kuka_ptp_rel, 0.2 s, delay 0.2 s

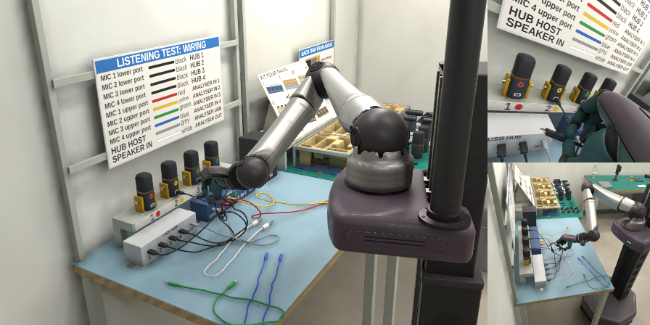R joints 63 81 61 127 19 -90 -41, 513 -141 168, 46 -17 -87, 52 -75 42, 0, tips 17 37 106, 19 52 108, 6 43 70, -10 41 62, -21 40 56. Torso joints 775. Base. Camera 62 1009 729, 26 -90 -35, -96 -27 -4

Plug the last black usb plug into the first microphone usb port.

; hold
